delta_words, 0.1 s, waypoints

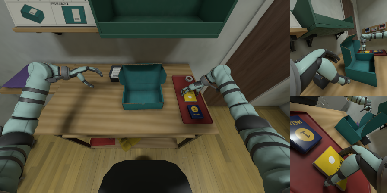R 298 514 402, 0 100 0, -100 0 4, 81, tips 13 -10 103, 18 87 105, 3 87 105. L -255 354 371, 66 73 -14, -57 37 -73, 59, tips 13 -4 105, 18 -75 105, 3 -75 105. Base. Head 0 43. Camera 1313, 0 80 60, 100 0 0

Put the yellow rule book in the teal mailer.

R right 0 tipaway 0 close 7t500505501i500493500m500493500 L right 0 tipaway 0 close 1t500500500i500499500m500499500 B500500500 E497497
